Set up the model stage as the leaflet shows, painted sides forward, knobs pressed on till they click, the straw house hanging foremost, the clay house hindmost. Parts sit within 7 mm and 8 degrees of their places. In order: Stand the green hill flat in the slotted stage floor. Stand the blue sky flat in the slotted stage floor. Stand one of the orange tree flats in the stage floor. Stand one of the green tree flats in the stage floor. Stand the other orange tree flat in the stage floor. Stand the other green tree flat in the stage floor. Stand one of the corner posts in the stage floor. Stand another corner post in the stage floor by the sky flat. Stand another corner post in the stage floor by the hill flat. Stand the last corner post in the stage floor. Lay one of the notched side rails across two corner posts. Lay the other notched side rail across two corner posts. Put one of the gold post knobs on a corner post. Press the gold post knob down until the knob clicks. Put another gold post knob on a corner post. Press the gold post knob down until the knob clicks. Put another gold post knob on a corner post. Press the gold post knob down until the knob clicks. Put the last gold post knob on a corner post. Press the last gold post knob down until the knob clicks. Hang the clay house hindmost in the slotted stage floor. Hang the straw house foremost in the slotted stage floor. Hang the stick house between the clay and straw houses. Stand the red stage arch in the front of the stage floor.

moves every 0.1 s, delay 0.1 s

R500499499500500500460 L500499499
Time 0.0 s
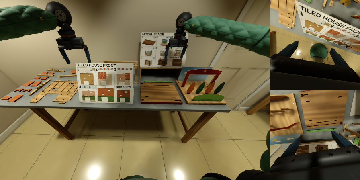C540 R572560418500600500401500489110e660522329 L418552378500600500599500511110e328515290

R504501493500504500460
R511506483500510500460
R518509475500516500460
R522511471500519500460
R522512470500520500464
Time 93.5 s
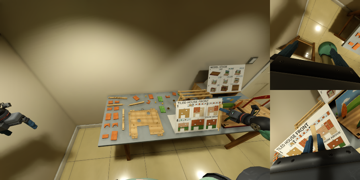C540 R667634360495552585591538482015e681591189 L339625310500600500594500533110e313558188

R508505497501506511500
hold
hold
hold
R505503499500504507500
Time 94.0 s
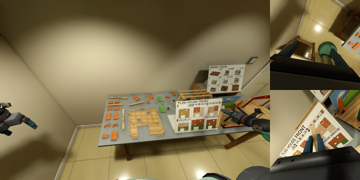C540 R669636359494551586584549476015e679594187 L339625310500600500594500533110e313558188

R510508499500508514500
R513511499500510517500e492518499
R513510499500510518500e492519500
R513511499500510518500
R513511499500510518500
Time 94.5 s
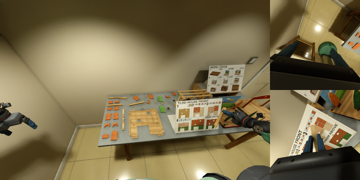C540 R674641359494550586565568466015e676600187 L339625310500600500594500533110e313558188

R513511500501510518500
R513511500501509518500
R513512500500509517500e493515502
R513511499500510518500
R512510499500510518500
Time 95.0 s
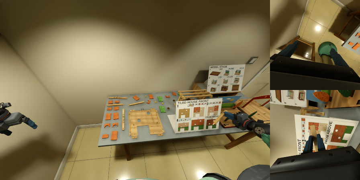C540 R681647360493548588534584457015e673608187 L339625310500600500594500533110e313558188

R512510500500509518500
R513511500500509517500
R513511499500509517500e500503504
R512511499500509518500e506493504
R512511500500509518500e505495504
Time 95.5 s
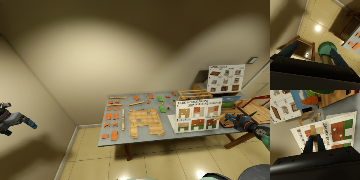C540 R687653360493546589498589454015e670614188 L339625310500600500594500533110e313558188

R513511500500509518500e498506504
R513511500500509518500
R512511499500508518500
R513511499500509518500
R513511499500509519500
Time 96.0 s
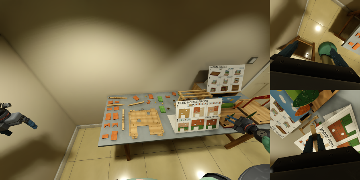C540 R693660361492544590463582456015e670616191 L339625310500600500594500533110e313558188

R513511500500508518500e494515506
R513511500500508519500e493516506
R512511500500508518500e495512506
R513511499500509519500e496509506
R512511499500509519500e496509507
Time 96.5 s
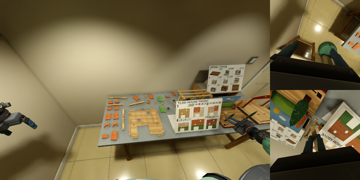C540 R700666361491542590432564464015e667622193 L339625310500600500594500533110e313558188

R512511500500508518500e497509507
R512511500500508518500e498508508
R513511499500508518500e498507508
R513510500500508519500e498506508
R513511500499507519500e499507509
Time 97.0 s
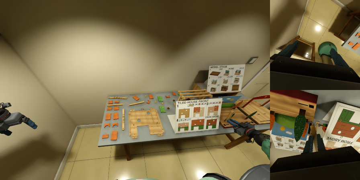C540 R706672362491539592410537475015e665627197 L339625310500600500594500533110e313558188

R512511500499507519500
R512511499499508518500
R512511499500508517500
R509516499500506514500
R506520500500503509500
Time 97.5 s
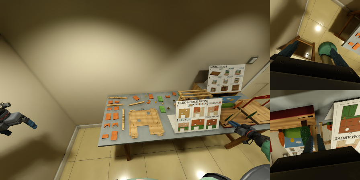C540 R713679362491538592401506488015e664629201 L339625310500600500594500533110e313558188

R503514500500501504500e493511508
hold
hold
hold
R499501498500500501500
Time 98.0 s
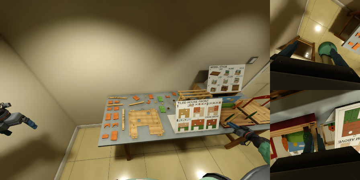C540 R714684362490537592401500489015e662634203 L339625310500600500594500533110e313558187

R500504498
R500505499
R500503500
R500502500
R500503499
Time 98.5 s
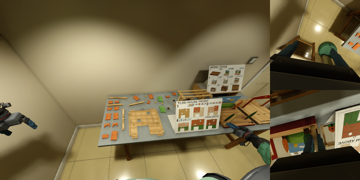C540 R714686362490537592401499489015e661635204 L339625310500600500594500533110e313558188

R500504500
R499505500
hold
R500500499500499501500
R500499499
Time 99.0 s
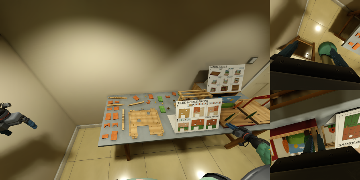C540 R713688362490537592401500489015e660636205 L339625310500600500594500533110e313558188

hold
R499499500
R499502500
R499505499
hold
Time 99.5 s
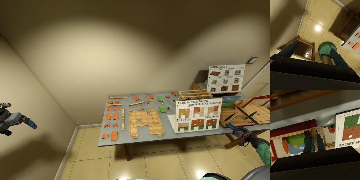C540 R714689362489537592401499489015e661636205 L339625310500600500594500533110e313558188

R499502500500500500514
hold
hold
hold
R501497497
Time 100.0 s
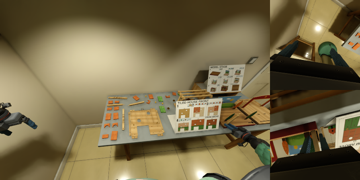C540 R713690362489537592401499489029e660637205 L339625310500600500594500533110e313558188

R502491487
R503483478500500499500e500490479
R503477479498500494500e507481476
R502474486496499488500e516470479
R502472494495498483500e525458484
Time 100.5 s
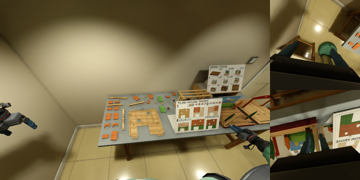C540 R714683355491540591401504489029e661632198 L339625310500600500594500533110e313558187

R502472497494498481500e530449488
R502474499493498481500e534441493
R502473499493498481500e533438495
R501472499493498481500e526447498
R501473498493497482500e519457499
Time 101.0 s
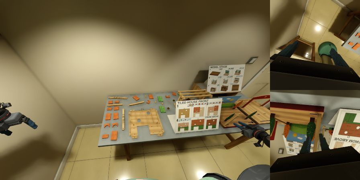C540 R716670354503550586408535483029e676606193 L338625310500600500594500533110e313558188

R501472498492497481500e512470499
R501473498492497482500e503489497
R502472498491497482500e497501494
R503473498491497482500e498502497
R503473498491496482500e500498499
